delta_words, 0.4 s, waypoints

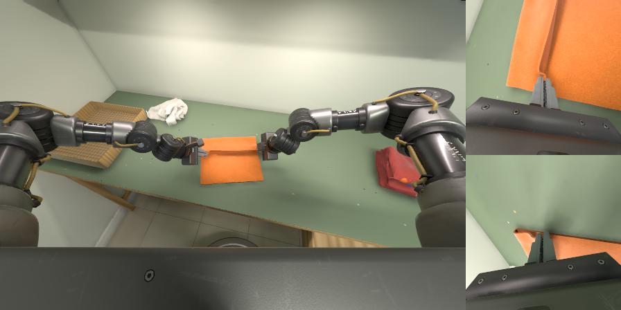R 124 574 440, -25 84 48, 5 50 -86, 3. L -129 575 418, 45 77 44, 3 48 -87, 3. Base. Head 0 54. Camera 1382, 0 81 58, 100 0 0

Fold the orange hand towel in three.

R right 1 up 3 near 3 tipnear 2 open 21 L up 3 near 3 tipnear 2 ccw 1 tipleft 1 open 21 B500500500 E500500
